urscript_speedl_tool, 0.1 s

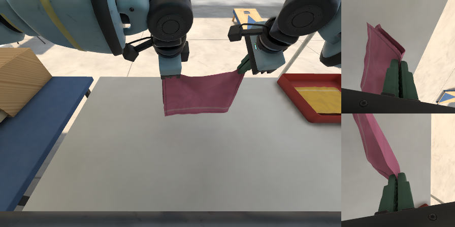R 223 234 377, 0 87 49, -10 -49 87, 2. L -4 234 359, 0 87 49, -8 -49 87, 2. Base. Head 0 50. Camera 530, 0 77 64, 100 0 0

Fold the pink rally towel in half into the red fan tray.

speedl(in_tool([-0.029, 0.004, -0.001, -0.13, 0.01, 0.15]), a=5) # right
rq_move(255) # right
speedl(in_tool([-0.016, 0.048, 0.023, -0.08, -0.07, 0.16]), a=5) # left
rq_move(253) # left
set_base([0.000, 0.000, 0.00])
set_head([0.00, 0.00])
